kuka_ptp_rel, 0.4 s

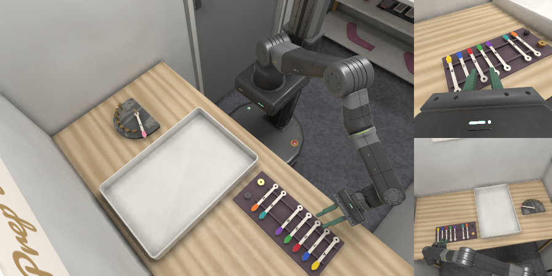R joints -68 67 44 123 -79 108, 446 569 883, 76 -32 -56, -39 -92 0, 28. Torso joints 441. Base. Camera 834 492 1864, -29 -39 -87, -73 68 -7

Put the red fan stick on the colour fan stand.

PTP_REL {A1 -0.05, A2 0.73, A3 -0.29, A4 -0.06, A5 0.19, A6 0.40}
